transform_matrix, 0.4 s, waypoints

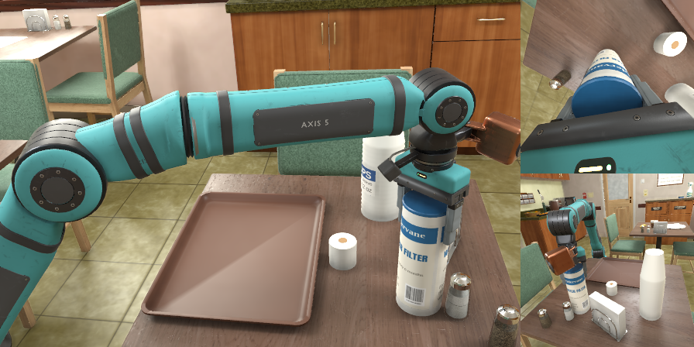R 858 -453 913, 0 0 -100, 0 100 0, 80. Camera 218 -871 1438, 51 71 -49, 78 -62 -8
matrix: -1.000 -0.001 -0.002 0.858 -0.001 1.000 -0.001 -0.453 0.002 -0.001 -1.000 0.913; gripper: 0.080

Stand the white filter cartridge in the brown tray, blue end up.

matrix: -1.000 -0.001 0.000 0.857 -0.001 1.000 -0.002 -0.453 0.000 -0.002 -1.000 0.959; gripper: 0.072
